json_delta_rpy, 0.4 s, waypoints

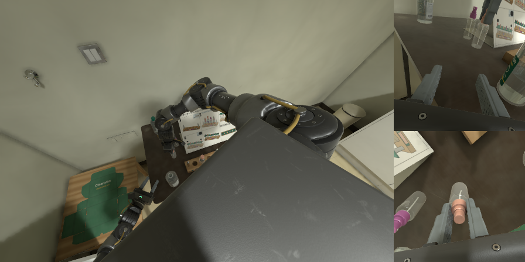R 493 -208 102, 0 0 -100, -66 76 0, 22. L 444 -8 49, 46 -86 -22, -88 -47 0, 53. Base. Head -44 54. Camera 103 -51 864, 42 -41 -81, -70 -72 0

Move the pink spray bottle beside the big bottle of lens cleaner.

{"right": {"position": {"x": -13.5, "y": 74.0, "z": 13.3}, "rotation": {"roll": 0.0, "pitch": 0.0, "yaw": -10.9}, "grip": 0.12}, "left": {"position": {"x": -0.2, "y": 0.3, "z": 0.3}}, "base": {"forward": -0.1, "left": 0.0, "turn_left": 0.0}, "head": {"pan": 0.1, "tilt": 0.0}}
